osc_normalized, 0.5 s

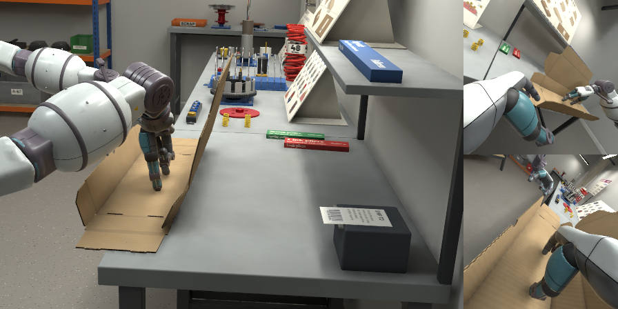R 660 3 762, 13 0 -99, 3 100 0, 54, tips 20 6 153, 20 108 154, 9 54 91. L 507 361 800, -2 -95 -32, -100 2 0, 57, tips 21 -2 154, 21 -104 154, 8 -55 93. Base. Camera 867 -1323 1221, -3 96 -29, 100 5 4

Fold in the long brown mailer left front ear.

[0.000, 0.000, 0.000, 0.000, 0.000, 0.000, 0.13, 0.000, 0.000, 0.000, 0.000, 0.000, 0.000, 0.000, 0.000, 0.000, 0.008, -0.027, -0.018, 0.000, 0.000, 0.000, 0.44, 0.000, -0.103, -0.001, 0.000, 0.070, 0.001, 0.000, 0.000, 0.000, 0.000, 0.000, 0.000]
